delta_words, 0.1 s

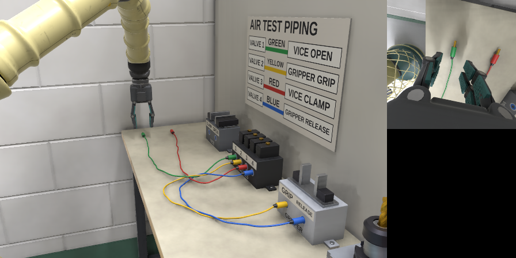R -204 410 1326, 0 100 -1, 99 0 17, 50. Base. Camera 479, 0 32 95, 100 1 0

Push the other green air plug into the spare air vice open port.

R left 1 down 18 away 3 ccw 3 close 19 B500500500
